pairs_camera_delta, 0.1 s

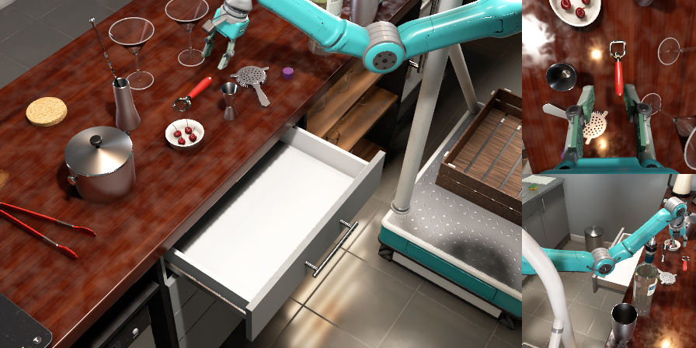R -115 -294 1719, -38 67 64, -77 -61 18, 41. Camera 2187, 0 -66 -75

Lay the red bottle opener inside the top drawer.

position x=-20 y=-10 z=+45 rotation rx=-1.2 ry=+0.7 rz=-0.6
